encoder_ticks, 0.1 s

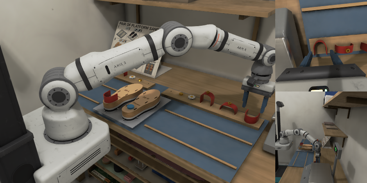R joints 39 66 45 0 70 -37, 631 -466 841, -2 1 -100, 4 100 1, 60. Torso joints 465. Base. Camera -320 -633 1390, 68 56 -48, 62 -78 -3
2493,2802,2556,2044,2845,1631,60,465,0,0,2048

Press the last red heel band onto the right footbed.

2494,2812,2538,2043,2850,1632,60,465,0,0,2048
